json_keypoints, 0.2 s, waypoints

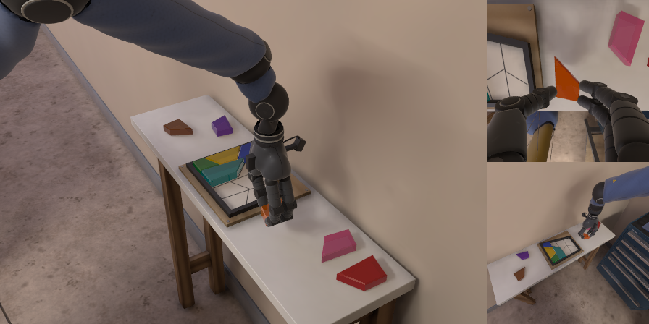R 325 -850 72, 0 0 -100, -71 -71 0, 38, tips 0 -31 176, 15 30 178, -15 29 178. Base. Camera -515 -1110 820, 76 29 -58, 33 -94 -3
{"arm": {"points": [324.9, -849.5, 192.4, 345.7, -829.4, 72.5, 305.1, -870.2, 72.4], "thumb": [0.0, -30.8, 175.9], "index": [15.2, 29.6, 178.0], "middle": [-15.2, 29.0, 177.6]}, "base": [0.0, 0.0, 0.000]}

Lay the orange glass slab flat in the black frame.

{"arm": {"points": [341.5, -843.3, 210.0, 362.8, -831.7, 90.6, 324.6, -850.4, 89.5], "thumb": [0.0, -6.8, 167.8], "index": [15.2, 10.6, 172.0], "middle": [-15.2, 10.0, 171.6]}}
